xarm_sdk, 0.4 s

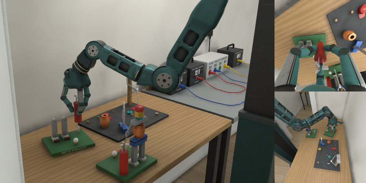R 514 197 116, 3 1 -100, -83 -56 -2, 24, tips 0 -20 152, 18 10 152, -18 10 152. Camera -384 936 606, 60 -72 -34, -77 -64 2
arm.set_servo_cartesian([514.2, 196.5, 116.3, -178.6, -0.5, -56.0])
arm.set_gripper_position(138)
arm.move_thumb(0.0, -19.7, 152.1)
arm.move_index(17.8, 10.3, 152.2)
arm.move_middle(-17.8, 10.3, 151.6)

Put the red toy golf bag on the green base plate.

arm.set_servo_cartesian([513.8, 196.2, 100.6, -178.8, -0.1, -49.7])
arm.set_gripper_position(54)
arm.move_thumb(0.0, -12.0, 149.1)
arm.move_index(7.9, 4.3, 147.3)
arm.move_middle(-8.9, 5.3, 147.7)
